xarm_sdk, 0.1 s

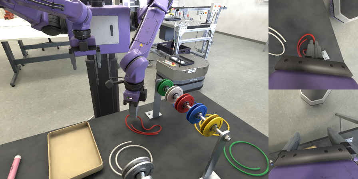R 349 -82 965, 0 0 -100, 0 100 0, 94. L 571 76 837, 0 0 -100, -86 51 0, 4. Camera 1030 -42 1242, -82 21 -52, 25 97 1
right.set_servo_cartesian([349.5, -82.2, 965.1, -180.0, -0.1, 180.0])
right.set_gripper_position(850)
left.set_servo_cartesian([571.3, 76.3, 836.6, -180.0, 0.0, -120.5])
left.set_gripper_position(35)

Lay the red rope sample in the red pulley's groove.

right.set_servo_cartesian([349.0, -82.2, 965.4, -180.0, 0.0, 180.0])
left.set_servo_cartesian([575.0, 77.3, 899.5, -181.1, 0.1, -128.0])
left.set_gripper_position(1)
